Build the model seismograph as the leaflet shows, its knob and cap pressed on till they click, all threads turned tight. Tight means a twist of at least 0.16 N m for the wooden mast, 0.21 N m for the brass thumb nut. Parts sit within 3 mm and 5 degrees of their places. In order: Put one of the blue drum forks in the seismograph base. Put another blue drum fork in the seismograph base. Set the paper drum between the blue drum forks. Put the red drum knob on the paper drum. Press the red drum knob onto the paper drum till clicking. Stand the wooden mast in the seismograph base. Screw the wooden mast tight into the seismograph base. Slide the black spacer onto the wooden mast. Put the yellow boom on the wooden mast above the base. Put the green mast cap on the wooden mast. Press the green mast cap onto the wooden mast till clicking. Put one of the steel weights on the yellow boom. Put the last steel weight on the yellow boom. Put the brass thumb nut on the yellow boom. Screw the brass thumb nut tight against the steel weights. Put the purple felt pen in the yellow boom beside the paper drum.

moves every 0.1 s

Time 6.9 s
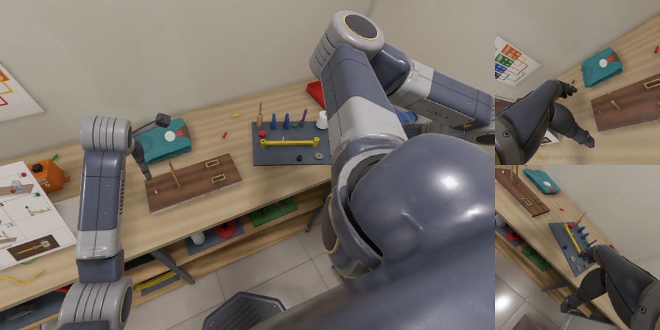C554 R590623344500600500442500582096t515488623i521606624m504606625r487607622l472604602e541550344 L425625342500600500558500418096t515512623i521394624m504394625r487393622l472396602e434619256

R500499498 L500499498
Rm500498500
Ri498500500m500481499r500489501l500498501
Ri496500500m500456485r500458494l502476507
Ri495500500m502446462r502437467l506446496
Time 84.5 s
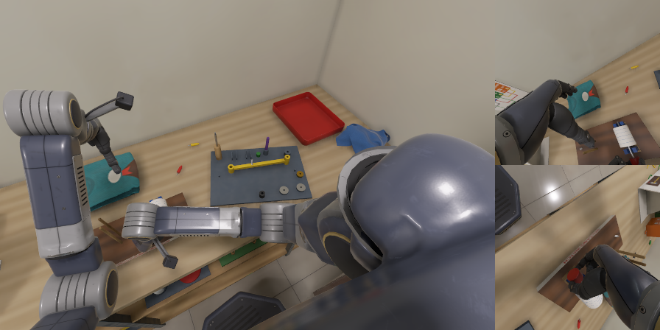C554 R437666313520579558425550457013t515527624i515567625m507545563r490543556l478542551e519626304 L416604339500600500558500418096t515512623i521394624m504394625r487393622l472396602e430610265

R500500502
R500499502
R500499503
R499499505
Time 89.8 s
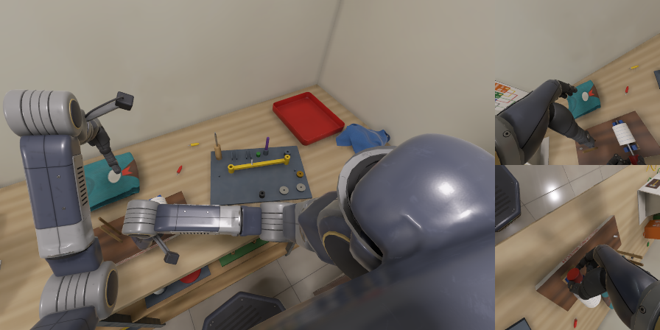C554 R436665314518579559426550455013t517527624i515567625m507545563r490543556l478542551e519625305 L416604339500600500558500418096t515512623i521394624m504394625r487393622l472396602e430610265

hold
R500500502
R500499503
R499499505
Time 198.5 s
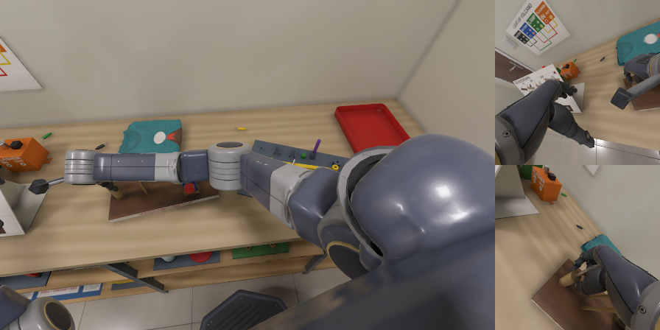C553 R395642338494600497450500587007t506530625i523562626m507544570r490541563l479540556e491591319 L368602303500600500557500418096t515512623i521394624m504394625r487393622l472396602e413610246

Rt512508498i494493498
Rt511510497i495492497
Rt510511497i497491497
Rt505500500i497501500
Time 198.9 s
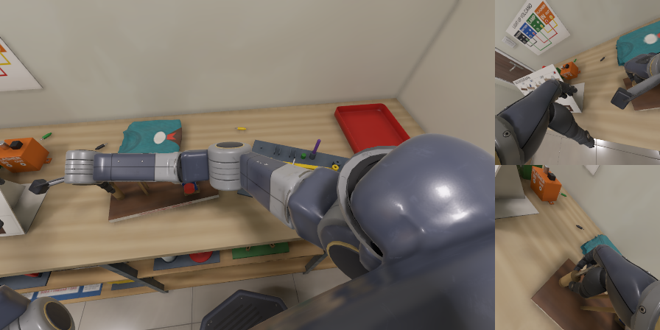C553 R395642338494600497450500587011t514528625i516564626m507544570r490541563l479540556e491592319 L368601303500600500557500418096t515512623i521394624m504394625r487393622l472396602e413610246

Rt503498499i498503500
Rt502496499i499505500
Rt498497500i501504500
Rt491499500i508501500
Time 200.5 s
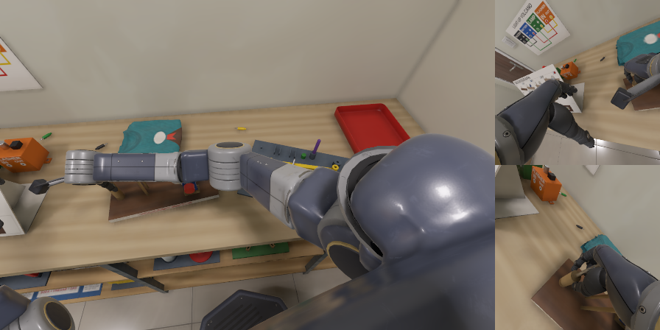C553 R395642338494600497450500587008t507530625i522562626m507544570r490541563l479540556e491592319 L368602303500600500557500418096t515512623i521394624m504394625r487393622l472396602e413610246

Rt511509498i494493498
Rt510510497
Rt508511497
Rt504499500i498502500
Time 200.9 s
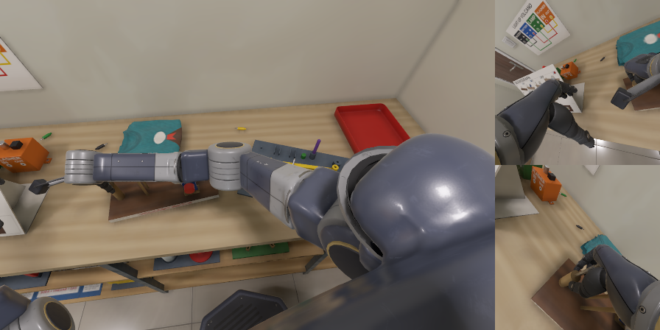C553 R395642338494600497450500587011t515528625i516564626m507544570r490541563l479540556e491592319 L368601303500600500557500418096t515512623i521394624m504394625r487393622l472396602e413610246

Rt503496500i498505500
Rt501496500
Rt495498500i505502500
Rt487502500i511498500
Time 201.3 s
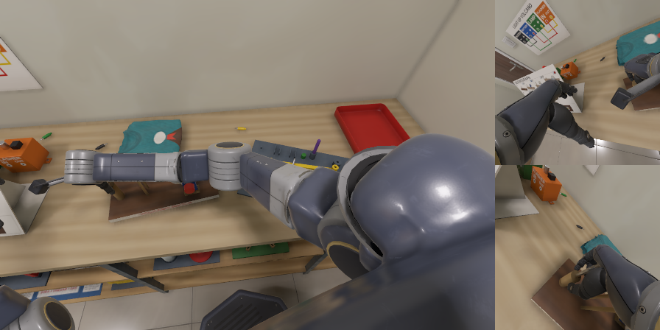C553 R395642338494600497450500587017t513524625i518568626m507544570r490541563l479540556e491592320 L368601303500600500557500418096t515512623i521394624m504394625r487393622l472396602e413610246

Rt484506500i515494500
Rt488508499i511492499
Rt496509499i504492499
Rt504510499i497491498
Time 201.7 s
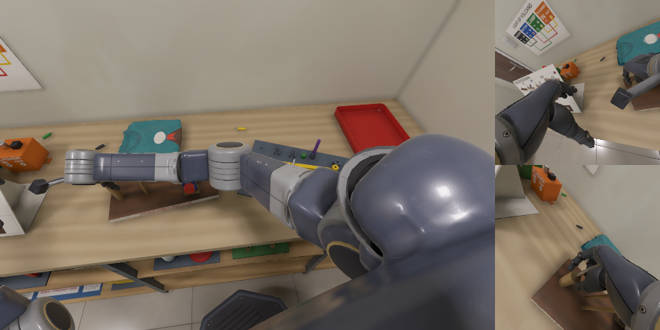C553 R395642338494600497450500587003t499533625i531559625m507544570r490541563l479540556e491591319 L368601303500600500557500418096t515512623i521394624m504394625r487393622l472396602e413610246

Rt508510499i494490498
Rt509507500i495493498
Rt509506500i496494498
Rt509505500i495495498
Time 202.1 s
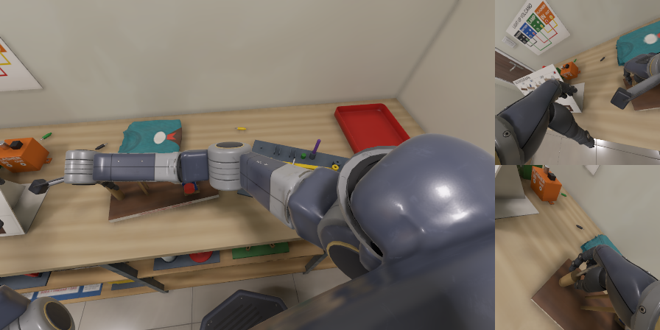C553 R395642338494600497450500587002t502534625i528558626m507544570r490541563l479540556e491591320 L368601303500600500557500418096t515512623i521394624m504394625r487393622l472396602e413610246

Rt510506499i494495498
Rt511506498i493495497
Rt512507498i494494497
Rt512508497i494493497
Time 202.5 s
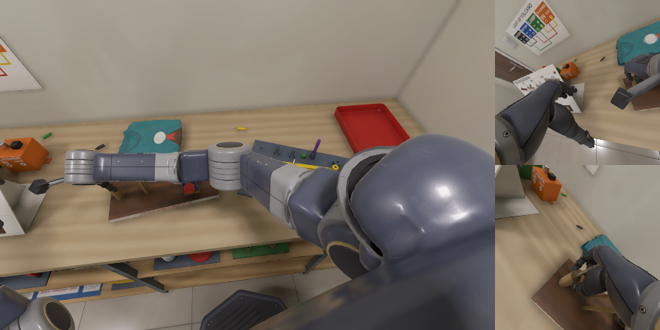C553 R395642338494600497450500587009t508529625i521563626m507544570r490541563l479540556e491592319 L368602303500600500557500418096t515512623i521394624m504394625r487393622l472396602e413610246

Rt511510498i495492498
Rt509511497
Rt505500500i498501500
Rt503497500i499504500
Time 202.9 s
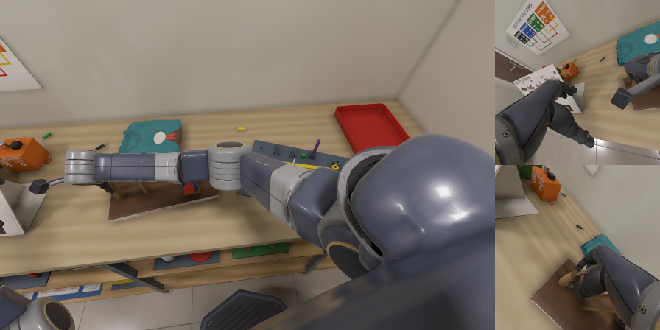C553 R395642338494600497450500587012t516527625i515565626m507544570r490541563l479540556e491592320 L368601303500600500557500418096t515512623i521394624m504394625r487393622l472396602e413610246

Rt502496500i499505500
Rt497497500i502503500
Rt490500500i509500500
Rt484505500i514495500
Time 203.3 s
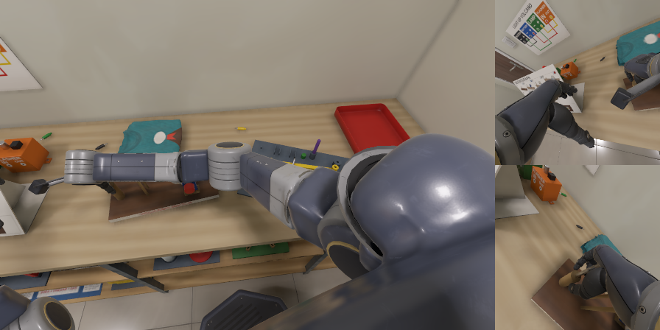C553 R395642338494600497450500587016t510525626i521568626m507544570r490541563l479540556e491592319 L368601303500600500557500418096t515512623i521394624m504394625r487393622l472396602e413610246

Rt485508499i514493499
Rt492509499i507492499
Rt501509500i499491499
Rt507510500i494490499
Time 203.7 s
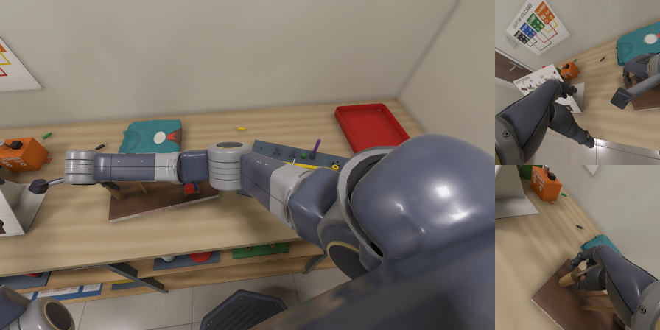C553 R395642338494600497450500587002t500534625i530558625m507544570r490541563l479540556e491591319 L368601303500600500557500418096t515512623i521394624m504394625r487393622l472396602e413610246

Rt508510499i494491498
Rt510506500i496494498
Ri496494498
Rt511505499i495495497
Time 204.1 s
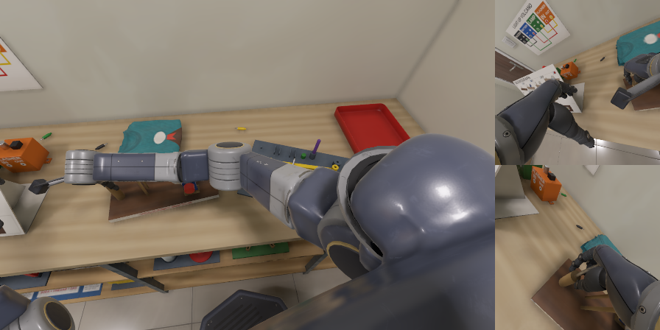C553 R395642338494600497450500587003t502533625i527559626m507544570r490541563l479540556e491592320 L368601303500600500557500418096t515512623i521394624m504394625r487393622l472396602e413610246

R501500499t511506498i494495497
Rt512506498i493494497
Rt512508498i493494498
Rt512509498i494493498
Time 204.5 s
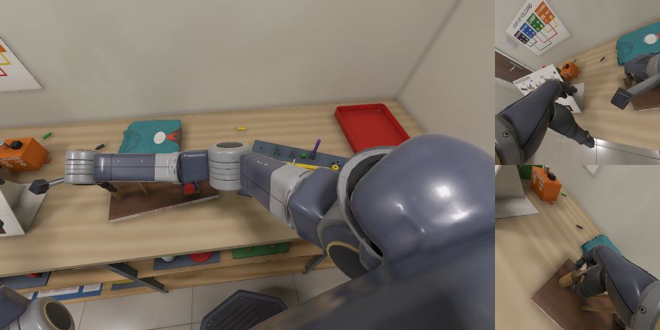C553 R395642338494600497450500587010t509529625i519563626m507544570r490541563l479540556e491592319 L368601303500600500557500418096t515512623i521394624m504394625r487393622l472396602e413610246

Rt510511497
Rt508511497
Rt504499500i498503500
Rt503496500i498505500
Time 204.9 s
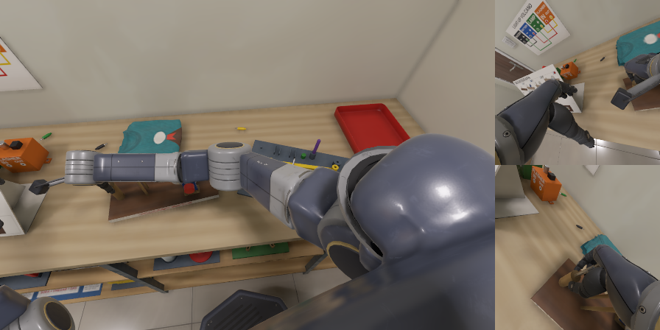C553 R395642338494600497450500587013t515527625i515566626m507544570r490541563l479540556e491592319 L368601303500600500557500418096t515512623i521394624m504394625r487393622l472396602e412610246

Rt500496500i500505500
Rt493498500i506502500
Rt486503500i513497500
Rt484507500i515493500
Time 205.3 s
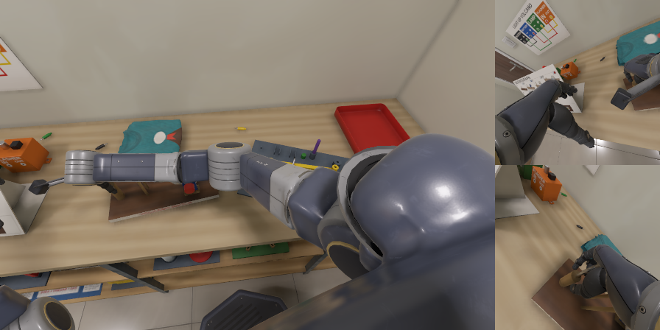C553 R395642338494600497450500587015t506526626i525567626m507544570r490541563l479540556e491592319 L368601303500600500557500418096t515512623i521394624m504394625r487393622l472396602e413610246

Rt490509499i510492499
Rt498509499i502492499
Rt506510499i496491498
Rt508510500i494490498
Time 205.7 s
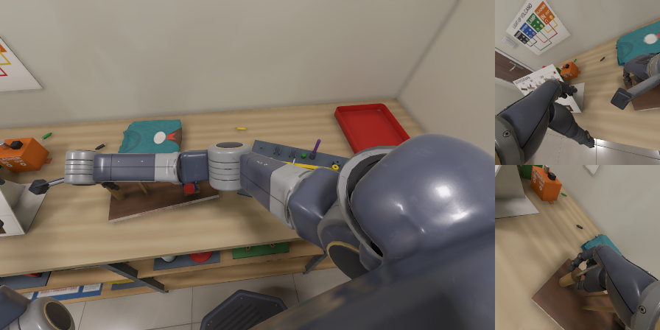C553 R395642338494600497450500587001t501534625i529558625m507544570r490541563l479540556e491592319 L368601303500600500557500418096t515512623i521394624m504394625r487393622l472396602e413610246

Rt509506500i495494498
hold
Rt510505499i495495498
Rt510506499i494495498
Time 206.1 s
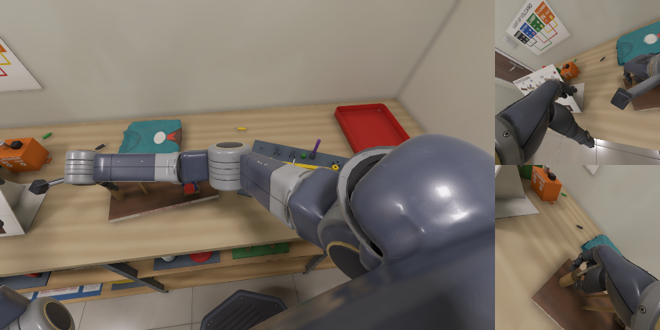C553 R395642338494600497450500587004t503532625i526560626m507544570r490541563l479540556e491592319 L368601303500600500557500418096t515512623i521394624m504394625r487393622l472396602e413610246

Rt512506498i494495497
Rt512507498i494494497
Rt512509497i494493497
Ri495492498
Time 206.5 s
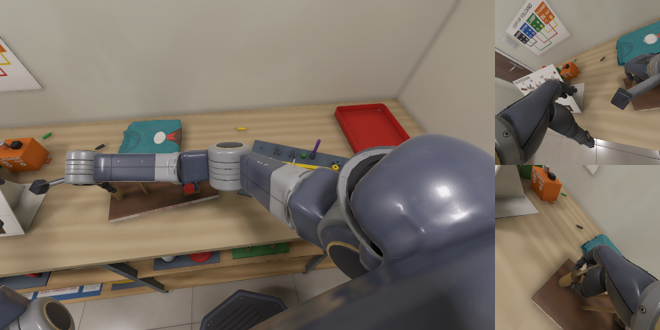C553 R395642338494600497450500587010t512528625i518563626m507544570r490541563l479540556e491592319 L368601303500600500557500418096t515512623i521394624m504394625r487393622l472396602e413610246

Rt509511497
Rt504500500i498502501
Rt503496500i499504500
Rt501496500i499504500
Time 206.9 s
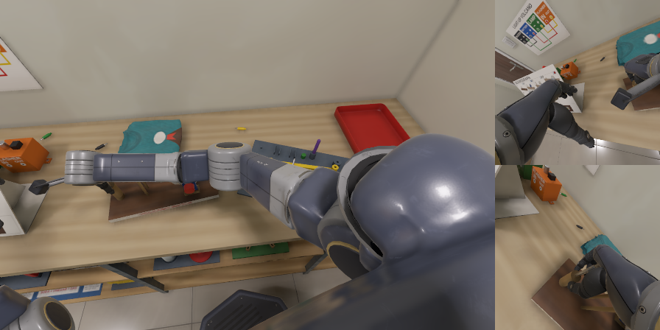C553 R395642338494600497450500587014t516526625i515567626m507544570r490541563l479540556e491592319 L368601303500600500557500418096t515512623i521394624m504394625r487393622l472396602e412610246

Rt496497500i503503500
Rt489501500i510500500
Rt484505500i514495500
Rt486508499i513492499
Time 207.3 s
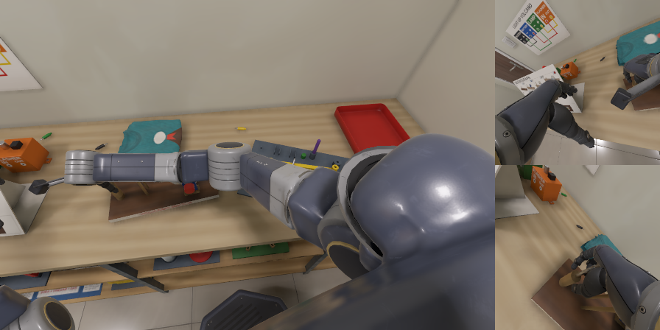C553 R395642338494600497450500587013t503527625i528566626m507544570r490541563l479540556e491592319 L368601303500600500557500418096t515512623i521394624m504394625r487393622l472396602e413610246

Rt494509499i506492499
Rt503510500i498491499
Rt508510500i494490498
Rt510507500
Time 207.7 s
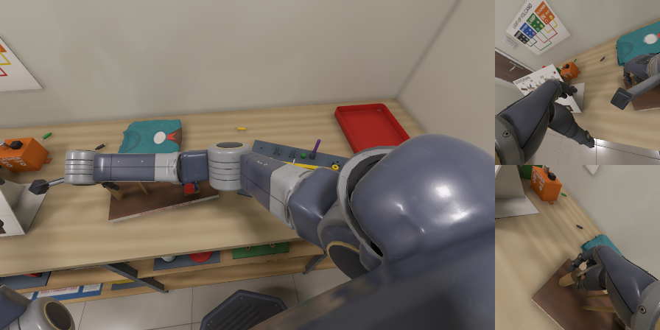C553 R395642338494600497450500587001t501534625i529558626m507544570r490541563l479540556e491592319 L368601303500600500557500418096t515512623i521394624m504394625r487393622l472396602e413610246

Ri496494498
Rt509505499i495495498
Rt510506499i494495498
Rt511506498i493495497
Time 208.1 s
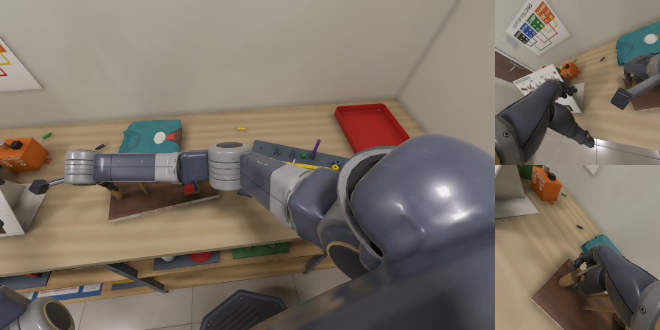C553 R395642338494600497450500587006t504532625i525560626m507544570r490541563l479540556e491592319 L368601303500600500557500418096t515512623i521394624m504394625r487393622l472396602e413610246

Rt512507498i494494497
Rt512508497i494493497
Rt511510498i495492498
hold
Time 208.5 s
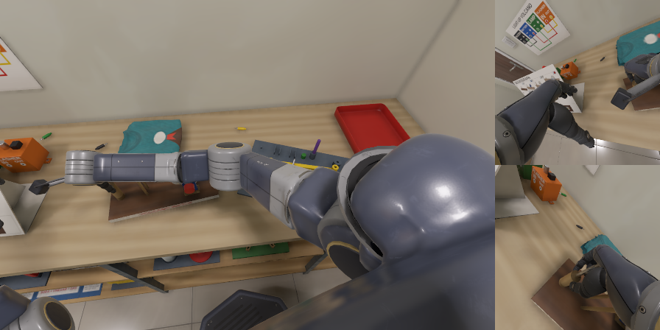C553 R395642338494600497450500587011t513528625i517564626m507544570r490541563l479540556e491592319 L368601303500600500557500418096t515512623i521394624m504394625r487393622l472396602e413610246

Rt505501500i497501500
Rt503498500i498503500
Rt503496500i499505500
Rt499497500i502503500
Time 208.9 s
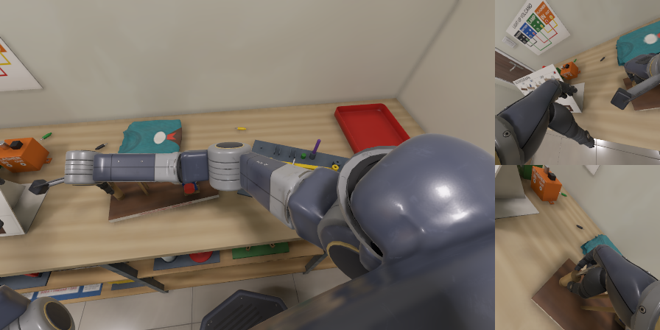C553 R395642338494600497450500587016t517525626i515568626m507544570r490541563l479540556e491592319 L368601303500600500557500418096t515512623i521394624m504394625r487393622l472396602e413610246

Rt491499500i508501500
Rt485504500i513496500
Rt484507499i514493499
Rt491508499i508492499
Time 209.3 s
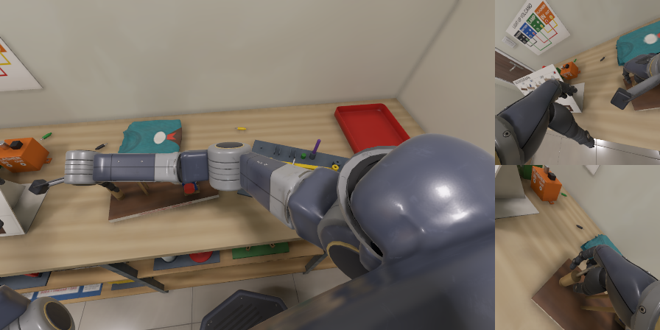C553 R395642338494600497450500587010t500529625i530563626m507544570r490541563l479540556e491592319 L368601303500600500557500418096t515512623i521394624m504394625r487393622l472396602e413610246

Rt500509499i501492499
Rt506510500i495490499
Rt508510500i494490498
Rt509506500i495494498
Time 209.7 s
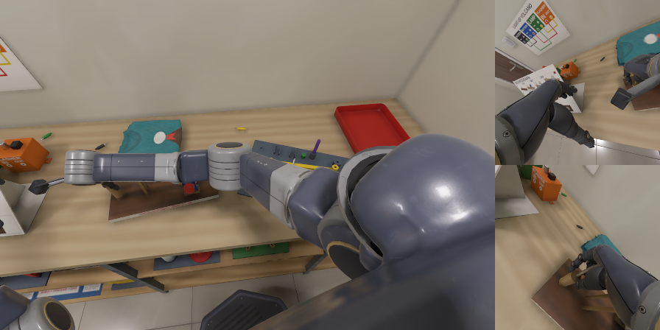C553 R395642338494600497450500587001t501534625i528557626m507544570r490541563l479540556e491592319 L368601303500600500557500418096t515512623i521394624m504394625r487393622l472396602e413610246

Rt510506500
Rt510505499i495495497
Rt511506498i494495497
Rt512506498i494494497
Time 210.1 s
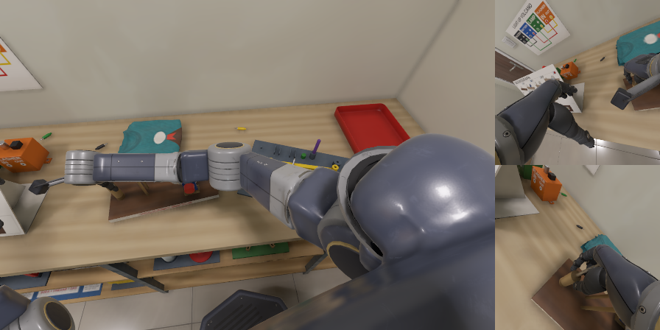C553 R395642338494600497450500587007t505531625i524561626m507544570r490541563l479540556e491592319 L368601303500600500557500418096t515512623i521394624m504394625r487393622l472396602e413610246

Rt512508498i494493498
Rt511509498i494492498
Rt510510497
Rt509511497
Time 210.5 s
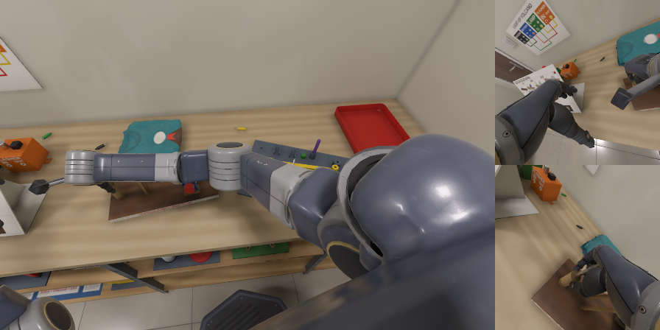C553 R395642338494600497450500587011t514528625i516564626m507544570r490541563l479540556e491592319 L368601303500600500557500418096t515512623i521394624m504394625r487393622l472396602e413610246

Rt504499500i498502500
Rt502496500i498505500
hold
Rt495498500i505502500
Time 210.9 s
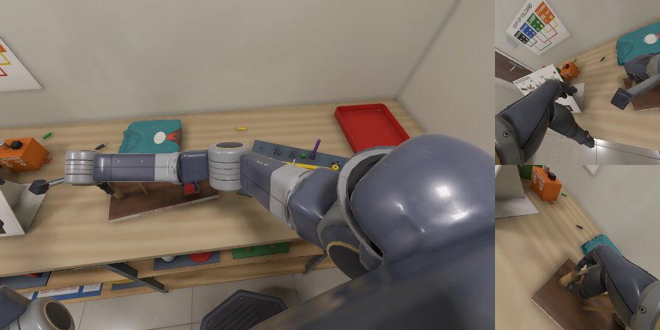C553 R395642338494600497450500587016t516525625i515568626m507544570r490541563l479540556e491592319 L368601303500600500557500418096t515512623i521394624m504394625r487393622l472396602e413610246

Rt488502500i512498500
Rt484506500i515494500
Rt487508499i511492499
Rt496509499i504492499
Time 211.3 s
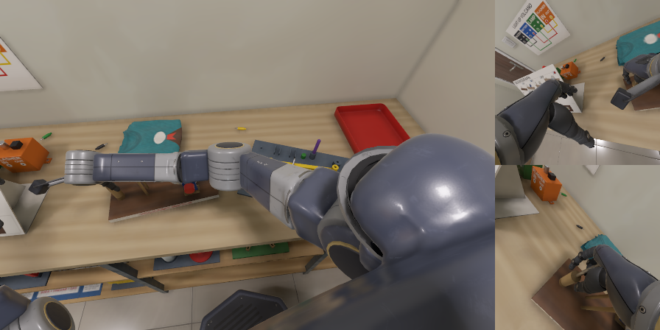C553 R395642338494600497450500587007t499531625i531562626m507544570r490541563l479540556e491592319 L368601303500600500557500418096t515512623i521394624m504394625r487393622l472396602e413610246

Rt504510499i497491498
Rt508510500i494490498
Rt509506500i495493498
Rt509506500i495494498
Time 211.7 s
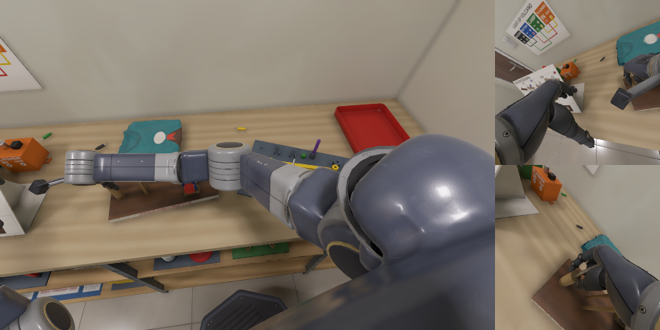C553 R395642338494600497450500587002t501534625i528558626m507544570r490541563l479540556e491592319 L368601303500600500557500418096t515512623i521394624m504394625r487393622l472396602e412610246

Rt510505499i495495498
Rt510506499i494495498
Rt511506498i494495497
Rt512507498i494494497
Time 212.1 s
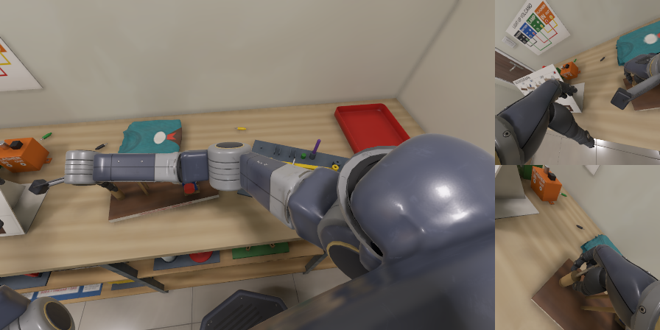C553 R395642338494600497450500587008t506530625i523562626m507544570r490541563l479540556e491592319 L368601303500600500557500418096t515512623i521394624m504394625r487393622l472396602e413610246

Rt512508497i494493497
Rt511510498i495492498
hold
Rt504500500i497501500
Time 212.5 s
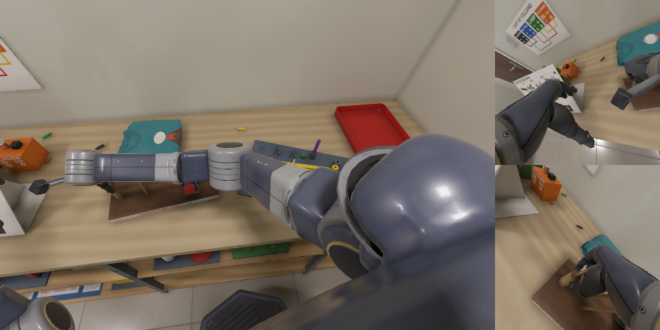C553 R395642338494600497450500587011t514528626i516564626m507544570r490541563l479540556e491592319 L368601303500600500557500418096t515512623i521394624m504394625r487393622l472396602e413610246

Rt503497500i498504500
Rt502496500i499505500
Rt497497500i502503500
Rt490500500i509500500
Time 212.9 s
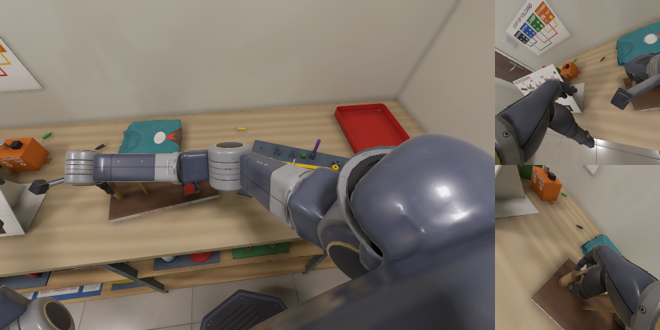C553 R395642338494600497450500587017t514524626i516569626m507544570r490541563l479540556e491592319 L368601303500600500557500418096t515512623i521394624m504394625r487393622l472396602e413610246

Rt484505500i514495500
Rt485508499i514493499
Rt493509499i507492499
Rt502509499i500491499
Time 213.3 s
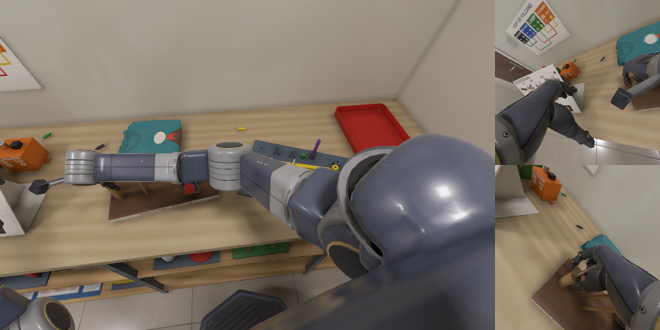C553 R395642338494600497450500587005t499533625i531561626m507544570r490541563l479540556e491592319 L368601303500600500557500418096t515512623i521394624m504394625r487393622l472396602e413610246

Rt508510499i495490498
Rt508509500i494491498
R501500499t508506500i495494498
Rt509506500
